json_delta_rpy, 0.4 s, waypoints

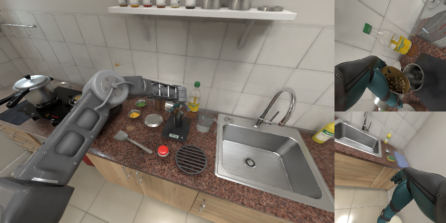R 397 -497 1038, 0 0 -100, 100 0 0, 96, tips 15 -12 123, 21 106 124, 4 106 125, -13 107 122. L 698 510 986, -14 45 -88, -96 -29 0, 80, tips 17 3 125, 21 -91 126, 3 -92 125, -13 -91 121. Base. Head 47 42. Camera 217 61 1538, 51 54 -67, 73 -68 0

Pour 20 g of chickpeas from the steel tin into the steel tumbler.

{"right": {"position": {"x": 0.3, "y": 0.6, "z": 0.0}}, "left": {"position": {"x": -0.5, "y": 0.4, "z": 0.6}, "rotation": {"roll": 0.4, "pitch": 0.2, "yaw": -0.3}, "grip": 0.68, "thumb": {"thumb_x": -0.8, "thumb_y": -36.8, "thumb_z": 0.4}, "index": {"index_x": -0.1, "index_y": 21.5, "index_z": -1.0}, "middle": {"middle_x": 0.3, "middle_y": 16.0, "middle_z": -1.7}, "ring": {"ring_x": 0.4, "ring_y": 5.5, "ring_z": 0.1}}, "base": {"forward": -0.1, "left": 0.1, "turn_left": 0.0}}
